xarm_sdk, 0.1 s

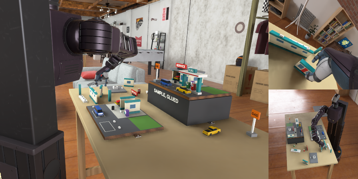R 535 98 922, 1 0 -100, -42 91 -1, 23, tips 13 15 104, 13 64 106, 6 37 63, -8 34 56, -18 33 50. Base. Camera -456 -495 1187, 91 35 -25, 36 -93 3
arm.set_servo_cartesian([535.2, 97.9, 922.0, -179.7, 0.3, -155.4])
arm.set_gripper_position(243)
arm.move_thumb(12.7, 14.7, 104.4)
arm.move_index(12.8, 63.8, 105.6)
arm.move_middle(5.6, 36.8, 62.7)
arm.move_ring(-8.1, 33.6, 55.5)
arm.move_little(-18.0, 33.1, 49.9)
base.move(0.0, 0.0, 0.0)

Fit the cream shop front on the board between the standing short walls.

arm.set_servo_cartesian([534.9, 97.6, 913.3, -179.7, 0.3, -155.9])
arm.set_gripper_position(240)
arm.move_thumb(12.8, 14.2, 104.4)
arm.move_index(12.7, 63.7, 105.6)
arm.move_middle(5.6, 36.8, 62.3)
arm.move_ring(-8.1, 33.7, 55.0)
arm.move_little(-17.9, 33.0, 49.8)
